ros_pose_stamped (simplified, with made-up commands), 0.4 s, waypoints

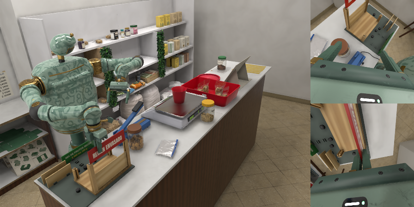R 593 -248 238, 1 -1 -100, 100 0 1, 4. L 389 90 306, 31 -62 -72, -90 -45 0, 110. Base. Camera 1421 -817 942, -56 70 -44, 79 61 -5
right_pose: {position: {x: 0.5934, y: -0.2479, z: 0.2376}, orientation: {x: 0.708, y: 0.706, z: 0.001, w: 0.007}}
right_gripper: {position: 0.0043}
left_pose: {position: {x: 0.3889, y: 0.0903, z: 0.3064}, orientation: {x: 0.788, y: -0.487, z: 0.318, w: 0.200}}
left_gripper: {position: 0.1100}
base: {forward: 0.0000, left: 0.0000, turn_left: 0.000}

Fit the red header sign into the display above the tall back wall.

right_pose: {position: {x: 0.5947, y: -0.2480, z: 0.2335}, orientation: {x: 0.707, y: 0.707, z: -0.003, w: 0.003}}
right_gripper: {position: 0.0005}
left_pose: {position: {x: 0.3882, y: 0.0902, z: 0.3066}, orientation: {x: 0.788, y: -0.487, z: 0.318, w: 0.199}}
base: {forward: -0.0001, left: 0.0000, turn_left: 0.000}
